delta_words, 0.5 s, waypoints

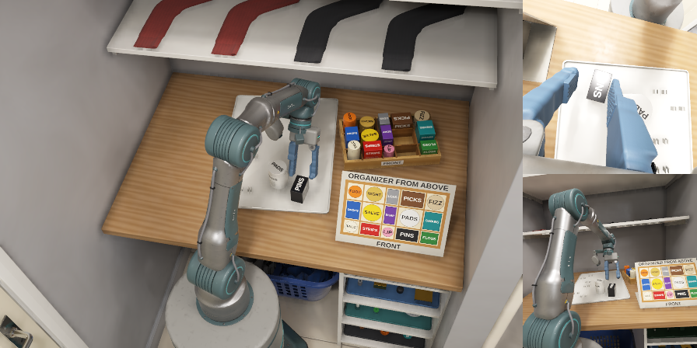R -27 1419 1089, -17 85 -49, -94 1 35, 49. Base. Camera 1526, -7 79 61, 100 9 0

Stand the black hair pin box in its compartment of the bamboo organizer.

R left 9 down 14 near 9 tipnear 5 cw 1 tipleft 3 B500500500
